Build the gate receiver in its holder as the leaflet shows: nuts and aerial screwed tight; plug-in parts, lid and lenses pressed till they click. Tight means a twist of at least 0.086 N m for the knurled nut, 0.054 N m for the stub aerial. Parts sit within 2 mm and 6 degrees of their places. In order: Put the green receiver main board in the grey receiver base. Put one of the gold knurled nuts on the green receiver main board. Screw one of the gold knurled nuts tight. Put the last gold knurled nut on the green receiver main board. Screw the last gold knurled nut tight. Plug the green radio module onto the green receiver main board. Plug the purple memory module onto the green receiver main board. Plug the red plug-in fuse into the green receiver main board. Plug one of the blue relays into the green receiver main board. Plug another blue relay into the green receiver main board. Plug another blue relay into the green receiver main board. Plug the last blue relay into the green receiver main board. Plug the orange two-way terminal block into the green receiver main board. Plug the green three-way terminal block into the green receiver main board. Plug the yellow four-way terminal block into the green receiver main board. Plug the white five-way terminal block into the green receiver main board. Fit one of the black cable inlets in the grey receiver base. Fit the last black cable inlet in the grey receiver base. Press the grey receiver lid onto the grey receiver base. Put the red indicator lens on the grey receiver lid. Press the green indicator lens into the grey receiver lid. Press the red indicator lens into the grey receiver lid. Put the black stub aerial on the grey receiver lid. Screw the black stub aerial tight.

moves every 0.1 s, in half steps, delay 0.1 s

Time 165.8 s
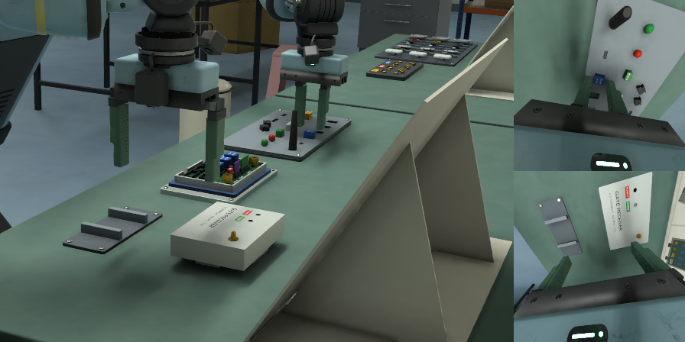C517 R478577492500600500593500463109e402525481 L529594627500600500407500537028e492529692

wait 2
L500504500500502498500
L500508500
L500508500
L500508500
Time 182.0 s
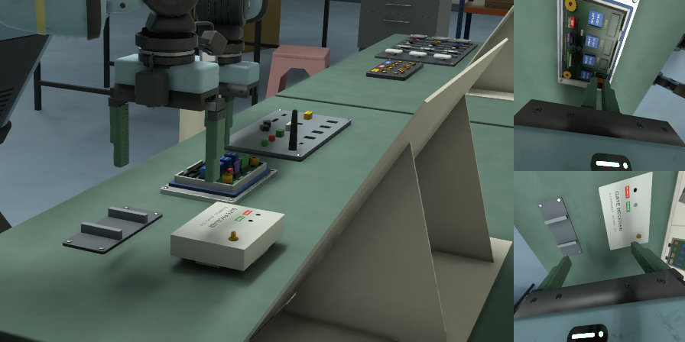C517 R478577492500600500593500463109e402525481 L491590576500600500407500537010e494523651

hold
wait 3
L500504500
L498510500
L498512500
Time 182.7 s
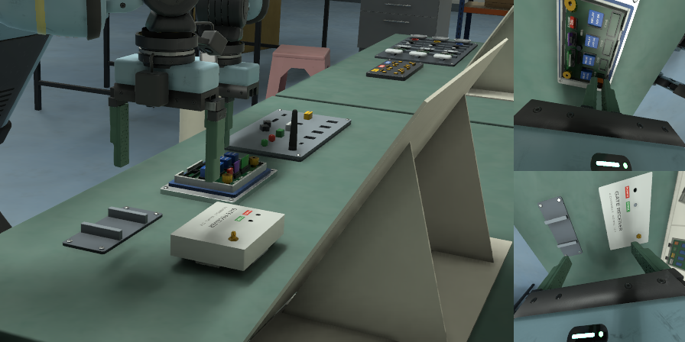C517 R478577492500600500593500463109e402525481 L491591576500600500407500537010e494524651

L500510500
L500508500
L500508500
L500508500
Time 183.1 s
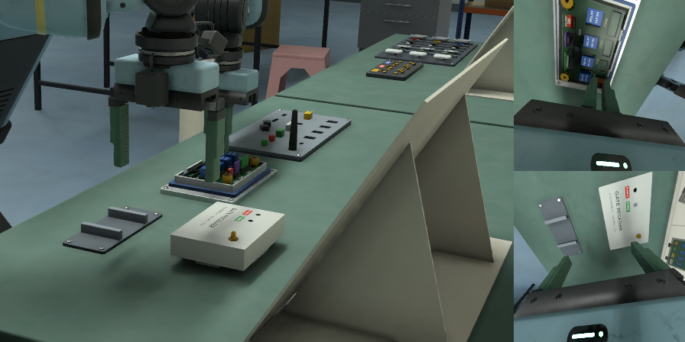C517 R478577492500600500593500463109e402525481 L491593576500600500407500537010e494525651

L500508500
L500506500
L500508500
L500508500
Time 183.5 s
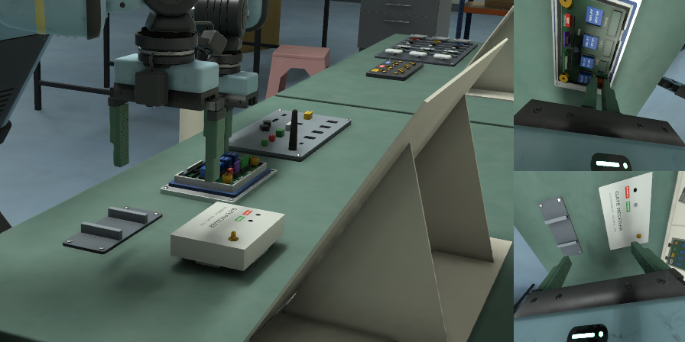C517 R478577492500600500593500463109e402525481 L491594576500600500407500537010e494526651

hold
hold
L500512500
L500520500
L500522500
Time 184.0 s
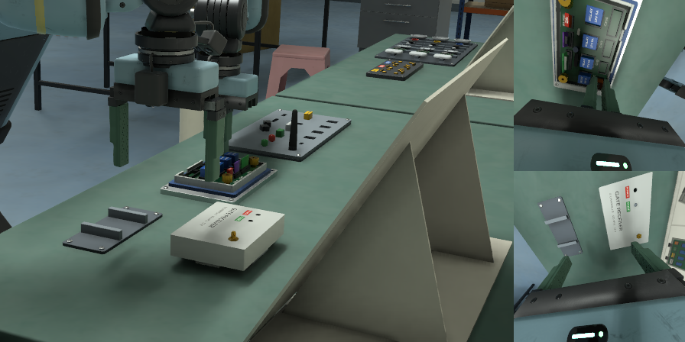C517 R478577492500600500593500463109e402525481 L490595576501600500407501537010e494526650

L500522500
hold
L500520500
L500510500
L500500500
L500496500
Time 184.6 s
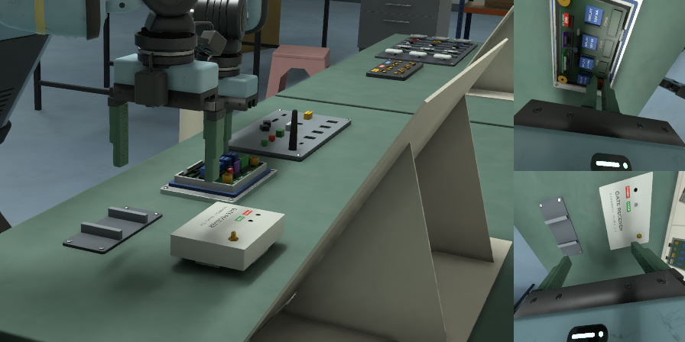C517 R478577492500600500593500463109e402525481 L490595576500600500407500537010e494526650

L500492500
hold
hold
hold
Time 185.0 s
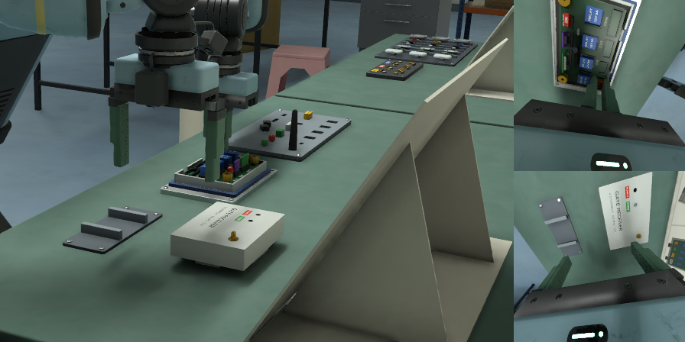C517 R478577492500600500593500463109e402525481 L491594576500600501407500537010e494526650

hold
hold
L500502500
L500506500500500500510
L500504500500500500503
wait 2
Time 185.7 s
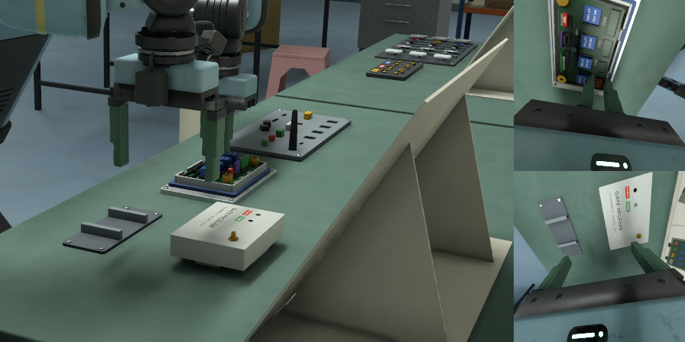C517 R478577492500600500593500463109e402525481 L490594576500600501407500537013e494526650

L500502500
hold
hold
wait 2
L500488500
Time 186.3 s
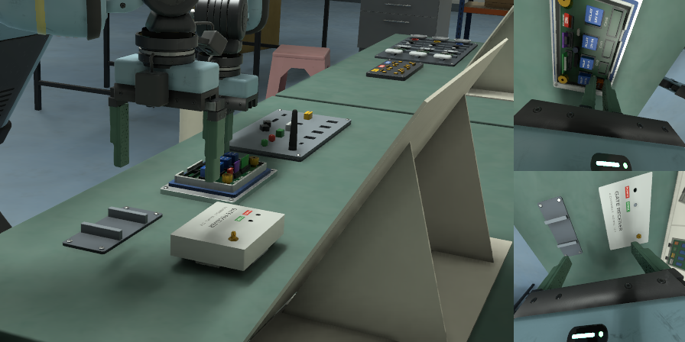C517 R478577492500600500593500463109e402525481 L491595576500600501407500537013e494526650

L500476500
L502466504
L505460509500500500507
L513456527
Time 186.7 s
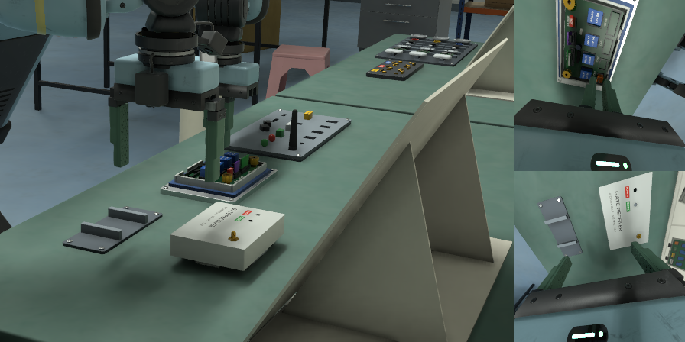C517 R478577492500600500593500463109e402525481 L491588577500600500407500537018e494523652

L524460547e502476548
L537468572e503482572
L546478591e501490591
L553488604e497496601
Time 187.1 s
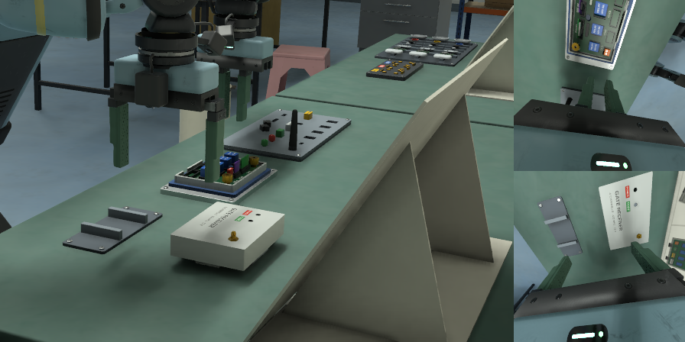C517 R478577492500600500593500463109e402525481 L498581591500600500407500537020e494519667

L556502612
L556510610
L551518604
L543526589
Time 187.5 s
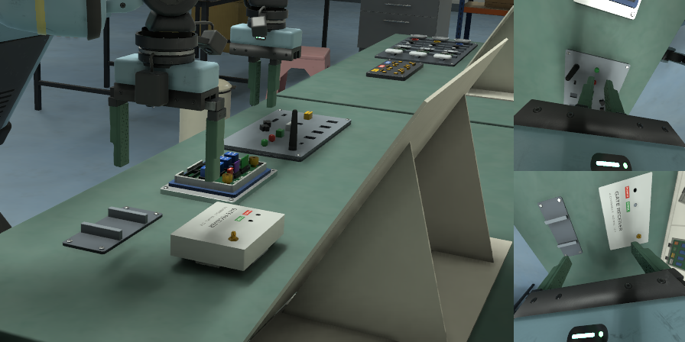C517 R478577492500600500593500463109e402525481 L510582615500600500407500537020e492522689

L535530572e485516554
L524536545e490514533
L513538525502498498500e496516517
L505534511e500514504
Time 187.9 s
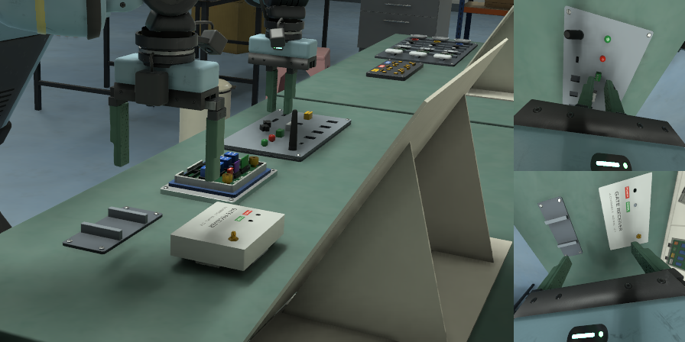C517 R478577492500600500593500463109e402525481 L515590626500600500407500537020e489526698

L502524504e502508498
L500516500e502506498
L500510498e502504498
L500504498
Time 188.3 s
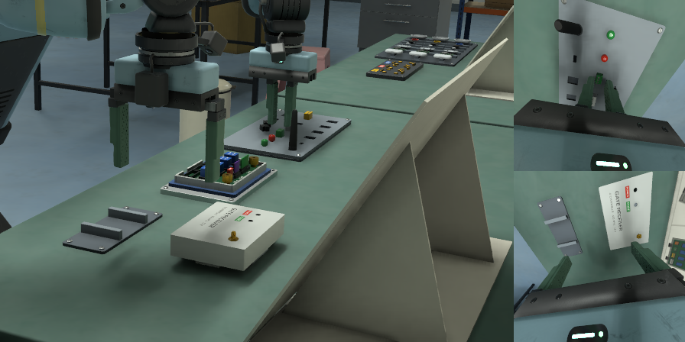C517 R478577492500600500593500463109e402525481 L515594627500600500407500537020e490528697

L500504500
hold
hold
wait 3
L502504500500502500500
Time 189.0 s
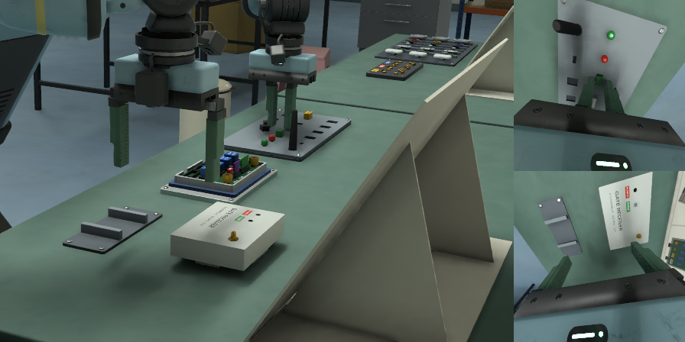C517 R478577492500600500593500463109e402525481 L515595627500600500407500537020e490528697

L502506500
L500508500
L500506500
L500508500
